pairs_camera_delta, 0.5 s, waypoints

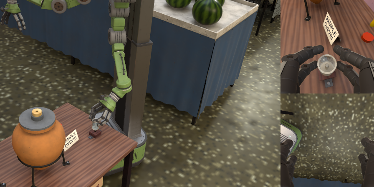R -818 -438 2290, -13 85 51, -89 -33 32, 126, tips 18 -74 147, 18 74 147, -18 74 147, -18 -74 147. L -249 146 1939, -64 77 -8, -66 -48 58, 17, tips 19 19 145, 18 -14 144, -18 -25 147, -18 25 147. Base. Camera 1344, 10 -82 -56

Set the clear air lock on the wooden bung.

R: position x=+0 y=+0 z=+0 | L: position x=+4 y=-29 z=-21 rotation rx=-0.1 ry=+0.0 rz=+0.1 grip=+13 thumb thumb_x=+0 thumb_y=+4 thumb_z=+1 index index_x=+0 index_y=-8 index_z=+2 middle middle_x=+0 middle_y=+5 middle_z=+0 ring ring_x=+0 ring_y=-5 ring_z=-1 | base forward=+0 left=+0 turn_left=+0.0
